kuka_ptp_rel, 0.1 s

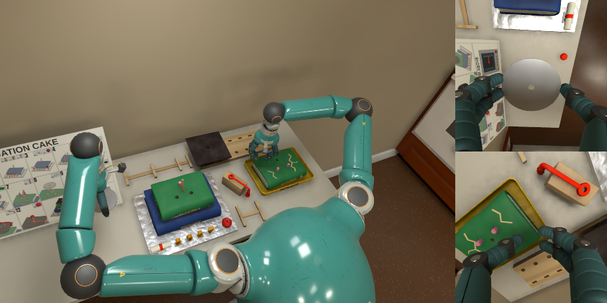R joints 130 72 -84 117 108 -87 19, 445 -154 134, 1 -1 -100, 59 81 0, 21, tips 0 -20 145, 12 19 147, -12 19 146. L joints 126 104 -75 98 -71 109 -160, 441 437 237, 0 1 -100, -100 9 0, 78, tips 0 50 146, 12 -46 147, -12 -46 147. Torso joints 367. Base. Camera -171 463 1133, 52 -39 -76, -48 -87 11

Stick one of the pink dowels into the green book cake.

R: PTP_REL {A1 -1.03, A2 3.60, A3 -0.70, A4 1.25, A5 -0.74, A6 0.66, A7 -2.14}
R: GRIP(21.2)
L: PTP_REL {A1 -0.06, A2 0.01, A3 -0.05, A4 0.02, A5 0.00, A6 -0.08, A7 -0.02}
L: GRIP(62.7)
